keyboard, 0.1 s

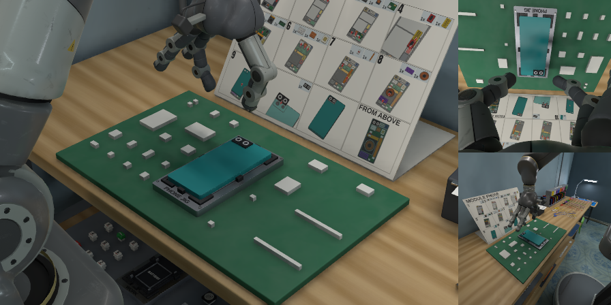R -12 533 978, 0 100 0, -70 0 71, 65, tips 0 -45 171, 30 125 156, 0 43 173, -30 125 157. Base. Camera 692, -1 55 83, 100 2 0

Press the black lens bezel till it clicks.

esc
